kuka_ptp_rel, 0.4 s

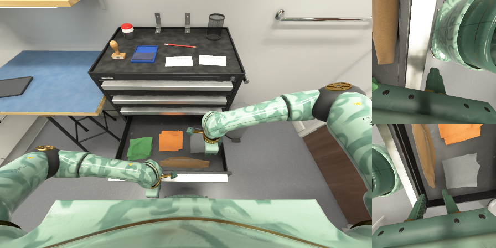R joints 85 27 -114 110 92 -79 23, 363 -99 743, -7 0 -100, 100 -2 -7, 41. L joints 50 36 -106 116 64 -87 28, 216 131 642, -11 0 -99, -99 2 11, 0. Torso joints 284. Base. Head 0 58. Camera 157 0 1304, 53 0 -85, 0 -100 0

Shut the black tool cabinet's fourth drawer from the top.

L: PTP_REL {A1 0.06, A2 0.13, A3 0.11, A4 0.47, A5 -1.75, A6 -0.61, A7 0.90}
L: GRIP(0.2)
